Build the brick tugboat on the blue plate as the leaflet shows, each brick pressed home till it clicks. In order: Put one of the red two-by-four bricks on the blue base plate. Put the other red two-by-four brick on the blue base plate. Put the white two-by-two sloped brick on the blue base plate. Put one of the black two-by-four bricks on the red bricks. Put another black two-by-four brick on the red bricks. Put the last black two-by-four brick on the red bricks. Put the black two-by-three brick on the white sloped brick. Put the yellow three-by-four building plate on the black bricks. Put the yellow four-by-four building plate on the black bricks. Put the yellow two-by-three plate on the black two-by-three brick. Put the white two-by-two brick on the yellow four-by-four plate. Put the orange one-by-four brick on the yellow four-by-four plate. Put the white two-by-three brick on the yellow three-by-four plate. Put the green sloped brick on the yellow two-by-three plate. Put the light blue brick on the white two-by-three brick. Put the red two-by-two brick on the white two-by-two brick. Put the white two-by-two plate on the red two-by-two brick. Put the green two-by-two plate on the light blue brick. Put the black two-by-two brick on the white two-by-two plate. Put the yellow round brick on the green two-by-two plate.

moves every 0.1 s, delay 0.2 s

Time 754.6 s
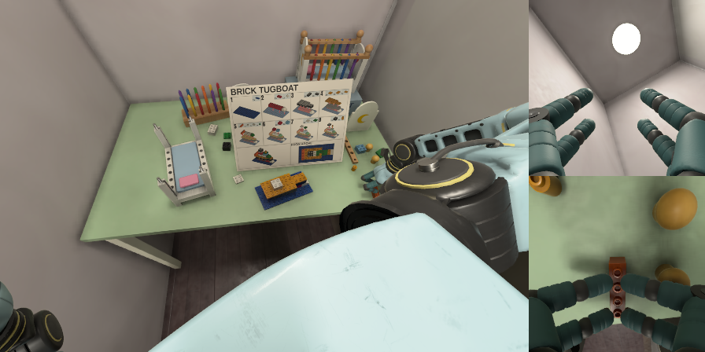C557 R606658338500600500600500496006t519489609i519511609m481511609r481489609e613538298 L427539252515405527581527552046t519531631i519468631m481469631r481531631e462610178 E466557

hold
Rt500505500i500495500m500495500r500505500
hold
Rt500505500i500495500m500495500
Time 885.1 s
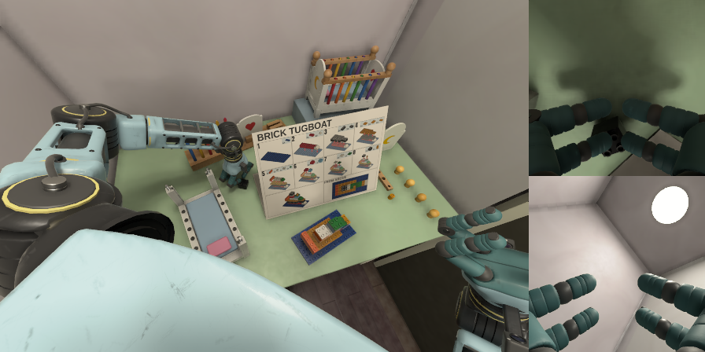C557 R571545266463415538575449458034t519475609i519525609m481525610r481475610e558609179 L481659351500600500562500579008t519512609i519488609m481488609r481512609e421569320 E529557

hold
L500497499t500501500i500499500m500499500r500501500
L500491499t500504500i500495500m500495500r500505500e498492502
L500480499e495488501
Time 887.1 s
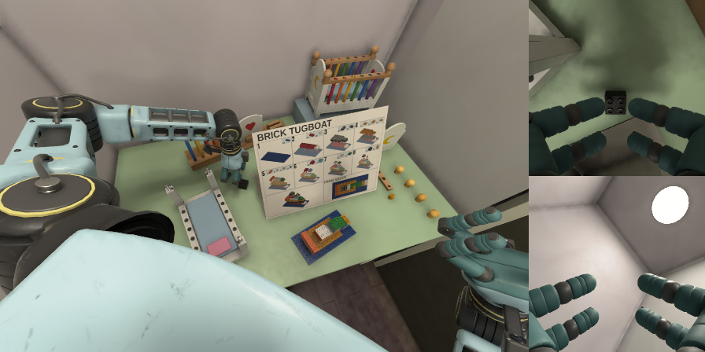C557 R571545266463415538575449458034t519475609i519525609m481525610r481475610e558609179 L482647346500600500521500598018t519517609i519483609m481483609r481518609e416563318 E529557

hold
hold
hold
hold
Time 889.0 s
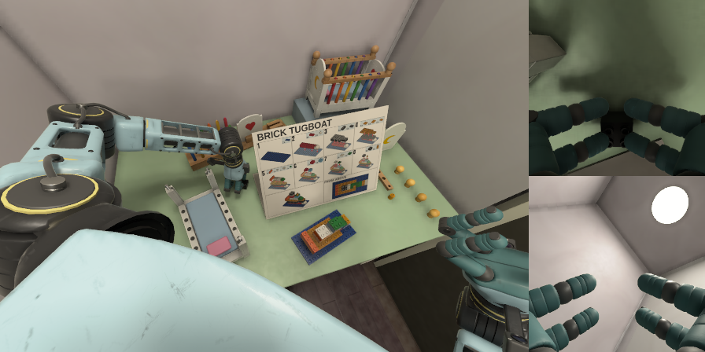C557 R571545266463415538575449458034t519475609i519525609m481525610r481475610e558609179 L482659346500600500521500598010t519513609i519486609m481485609r481515609e420568319 E529557

Lt500494495i500510492m500512491r500488491
Lt500490492i500515488m500517486r500483486
Li500512490m500517485r500482485
Lt500497498i500505496m500515487r500484487
Lt500501500i500499500m500511491r500489491
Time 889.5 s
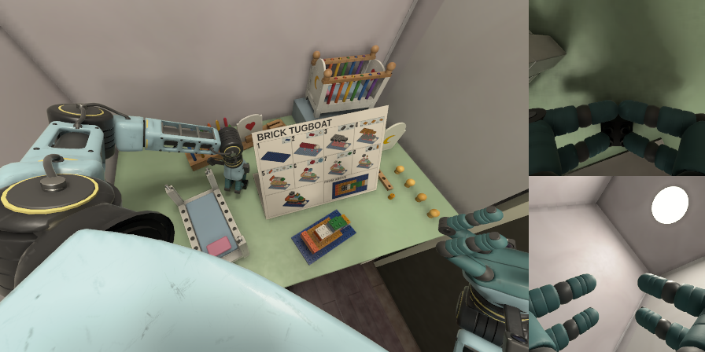C557 R571545266463415538575449458034t519475609i519525609m481525610r481475610e558609179 L482659346500600500521500598000t519507604i519495603m481486609r481514609e420568319 E529557

L500500500t500504502i500495503m500507495r500493495
L500497500t500507504i500491505m500502499r500498499
L500492500
L500487499t500499500i500500501m500507495r500493495
L500484499t500492495i500510493m500514490r500486490
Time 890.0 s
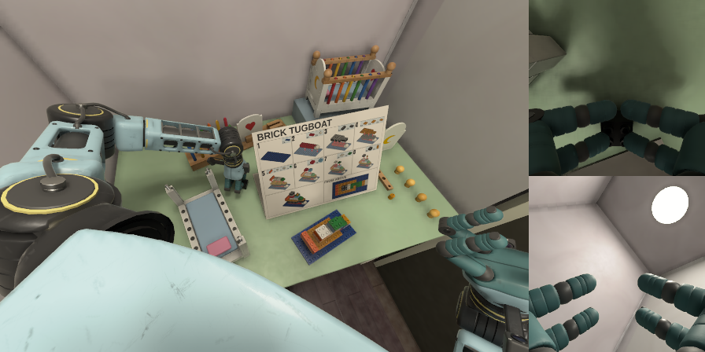C557 R571545266463415538575449458034t519475609i519525609m481525610r481475610e558609179 L482659346500600500521500598006t519512607i519490606m481486609r481514609e420568319 E529557

L500483499t500488490i500516485m500520482r500480482
L500486500t500491493i500514488
Lt500497497i500506496m500517485r500482485
Lt500500499i500501500m500514489r500486489
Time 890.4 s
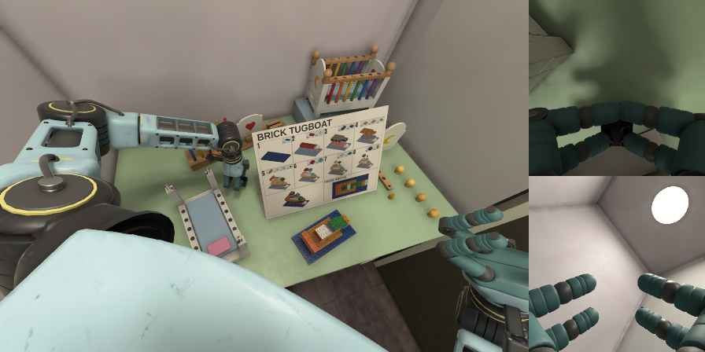C557 R571545266463415538575449458034t519475609i519525609m481525610r481475610e558610179 L482653346500600500521500598000t519507604i519496601m481486609r481514609e418566319 E529557

L500500499t500503501i500496502m500509493r500490493
Lt500506503i500492505m500505497r500495497
Lt500506504i500491505m500502499r500498499
Lt500503502i500495503m500504497r500496497
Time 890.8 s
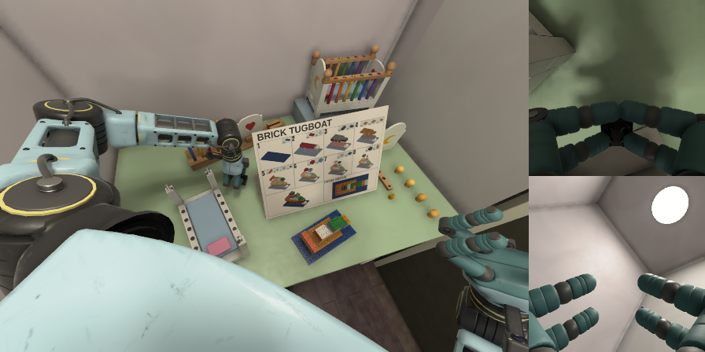C557 R571545266463415538575449458034t519475609i519525609m481525610r481475610e558609179 L482652346500600500521500598000t519509605i519494603m481486609r481514609e418565319 E529557

Lt500496497i500505496m500511492r500489492
Lt500490492i500514488m500518485r500482485
L500498499t500489491i500516487m500520482r500480482
L500486499t500493495i500510493
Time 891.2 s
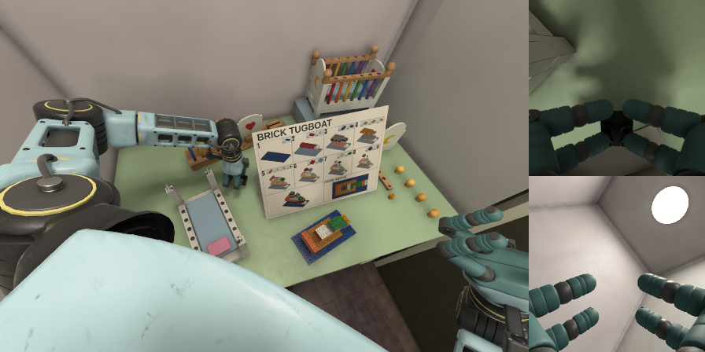C557 R571545266463415538575449458034t519475609i519525609m481525610r481475610e558609179 L482652346500600500521500598003t519511606i519491605m481486609r481514609e418565319 E529557

L500470500t500497497i500504498m500517485r500482485
L500448500t500500499i500499501m500514489r500486489
L500431500t500503501i500495503m500509493r500491493
L501420498t500505503i500491505m500504497r500495497
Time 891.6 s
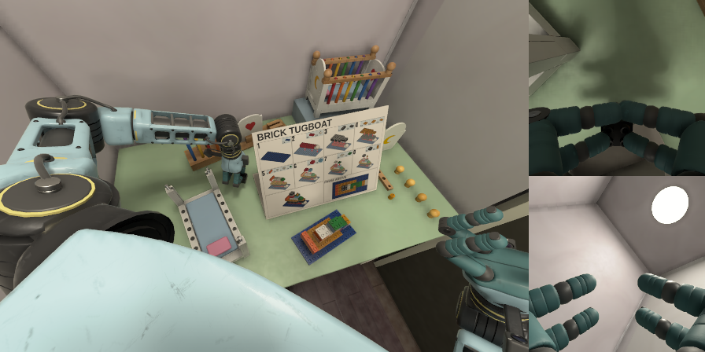C557 R571545266463415538575449458034t519475609i519525609m481525610r481475610e558609179 L482646345500600500521500598000t519507604i519497601m481486609r481514609e417564318 E529557

L501416497t500506504i500490506m500502499r500498499
L503416493499502500500t500501500i500499501m500508494r500492494
L506419489499504500500t500493495i500509494m500514489r500486489
L513432480499507500500t500488490i500516486m500520482r500480482e505483506
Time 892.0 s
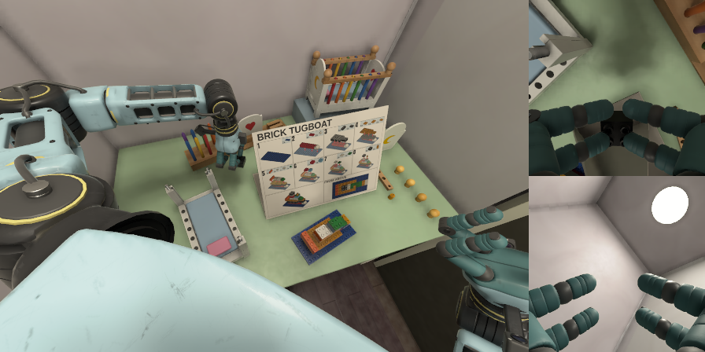C557 R571545266463415538575449458034t519475609i519525609m481525610r481475610e558610179 L482620345500600501521499598009t519513608i519488606m481486609r481514609e412556317 E529557

L521449470499510501500t500491493i500513489
L532471457499515501500t500496496i500506496m500518484r500482484
L543491447499520501500t500500499i500501500m500514488r500485488
L551509442499523500500t500503501i500496503m500510493r500490493
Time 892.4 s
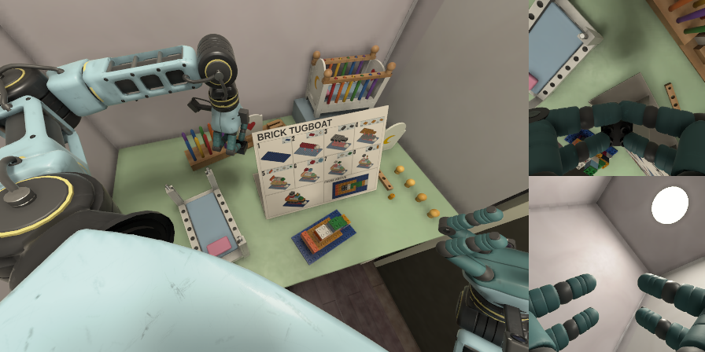C557 R571545266463415538575449458034t519475609i519525609m481525610r481475610e558610179 L486599339500600501528499596000t519507604i519497601m481486609r481514609e412551318 E529557

L557521441499524500500t500505502i500492504m500505496r500494496
L561529444499525500500t500506504i500490506m500502499r500498499
L564533448500525500500t500503502i500495503m500505497r500495497
L567535452500525499500t500496497i500506496m500512491r500488491
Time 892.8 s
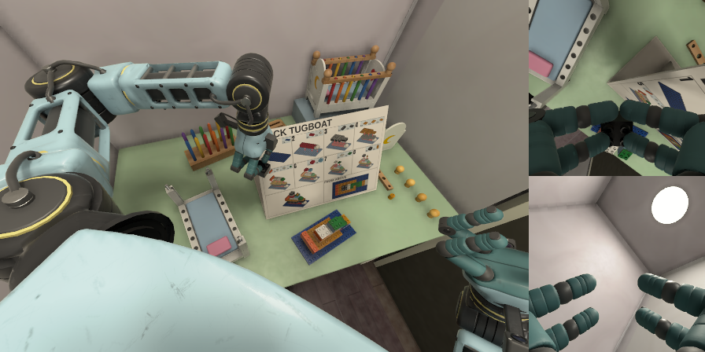C557 R571545266463415538575449458034t519475609i519525609m481525610r481475610e558609179 L503601321499600500551500586003t519511606i519492604m481486609r481514609e425553326 E529557

L570536456500524499500t500489491i500515488m500518484r500482484e582520508
L571537461499523499500t500489492i500515487m500520482r500480482
L568539466500522499500t500493495i500509493
L556544474500518498500t500498498i500503499m500516487r500484486
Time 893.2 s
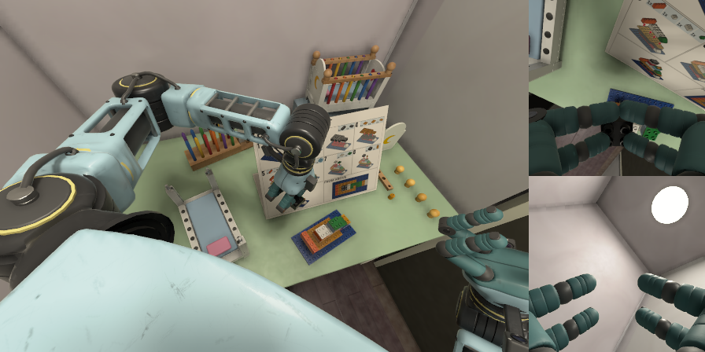C557 R571545266464415538575449458034t519475609i519525609m481525610r481475610e557610179 L524612306499600500573501569000t519507604i519496601m481486609r481514609e450561332 E529557

L542546482500513498500t500501500i500499502m500512491r500487491
L526543489500508498500t500504502i500494504m500508494r500492494
L515535494500505498500t500506504i500490506m500503498r500497498
L507522497t500506503i500491505m500502498r500498498
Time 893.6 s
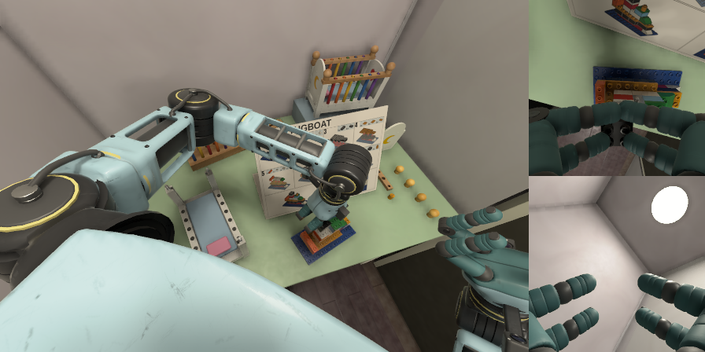C557 R571545266464415538575449458034t519475609i519525609m481525610r481475610e557609179 L542626298499600500585501553000t519508605i519496602m481486609r481514609e471567329 E529557

L502512498t500500499i500499500m500508495r500492495
Lt500493494i500510492m500514489r500486489
Lt500488490i500517485m500520482r500480482
Lt500491493i500513489
